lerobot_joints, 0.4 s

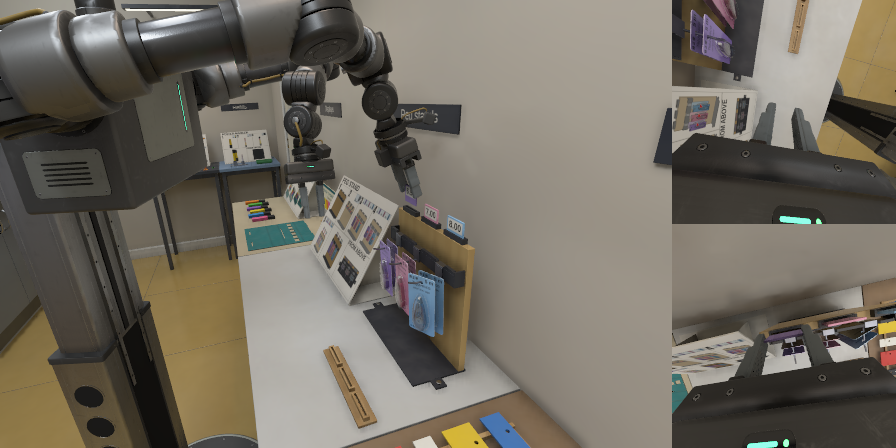R joints 102 -8 -106 70 -68 0 -26, 616 63 334, 33 10 -94, 28 -96 0, 49. L joints 102 22 -110 131 -58 -9 -57, 395 86 282, 6 -25 -97, -96 -28 1, 24. Torso joints 936. Base. Camera 448 -710 543, 0 94 -34, 100 -2 -5
{"right_j1.pos": 102.3, "right_j2.pos": -8.1, "right_j3.pos": -106.0, "right_j4.pos": 70.2, "right_j5.pos": -68.1, "right_j6.pos": -0.4, "right_j7.pos": -26.4, "right_grip.pos": 45, "left_j1.pos": 101.8, "left_j2.pos": 21.6, "left_j3.pos": -109.9, "left_j4.pos": 131.2, "left_j5.pos": -58.3, "left_j6.pos": -9.4, "left_j7.pos": -57.5, "left_grip.pos": 22, "t1.pos": 935.8, "forward.pos": 0.0, "left.pos": 0.0, "turn_left.pos": 0.0}

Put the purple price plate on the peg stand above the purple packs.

{"right_j1.pos": 102.0, "right_j2.pos": -7.9, "right_j3.pos": -106.1, "right_j4.pos": 70.4, "right_j5.pos": -67.9, "right_j6.pos": -0.8, "right_j7.pos": -26.4, "right_grip.pos": 39, "left_j1.pos": 101.8, "left_j2.pos": 21.5, "left_j3.pos": -109.8, "left_j4.pos": 131.1, "left_j5.pos": -58.3, "left_j6.pos": -9.3, "left_j7.pos": -57.4, "left_grip.pos": 22, "t1.pos": 935.8, "forward.pos": 0.2, "left.pos": 0.0, "turn_left.pos": 0.0}
